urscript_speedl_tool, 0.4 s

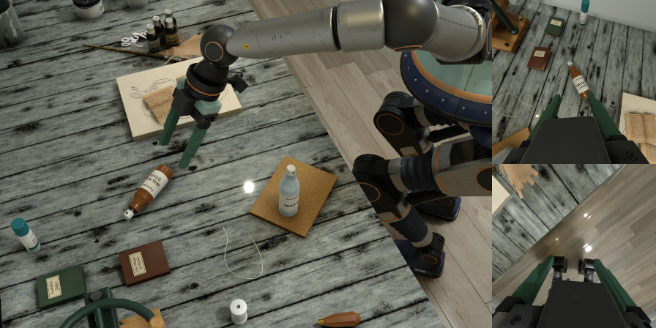R 123 709 1156, 0 100 0, 43 0 90, 80. L -150 752 626, -42 88 -22, -62 -10 78, 53. Camera 1633, -2 79 62, 100 2 0

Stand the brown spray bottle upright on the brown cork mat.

speedl(in_tool([0.000, 0.000, 0.000, 0.00, 0.00, 0.00]), a=5) # right
rq_move(0) # right
speedl(in_tool([-0.013, 0.045, 0.094, 0.25, -0.17, -0.60]), a=5) # left
rq_move(86) # left
